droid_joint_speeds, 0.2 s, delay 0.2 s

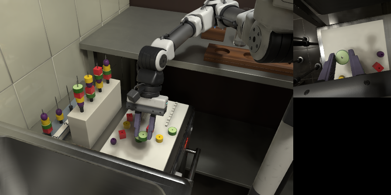R joints 42 84 -107 141 80 -64 -20, 454 218 120, -18 33 -93, 88 48 0, 29. Torso joints 664. Base. Camera 54 607 664, 57 -57 -59, -70 -71 1

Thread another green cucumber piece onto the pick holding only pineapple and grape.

[-0.12, 0.19, 0.64, -0.29, 0.62, -0.30, -0.06, 0.77, 0.000, 0.000, 0.000, 0.00]
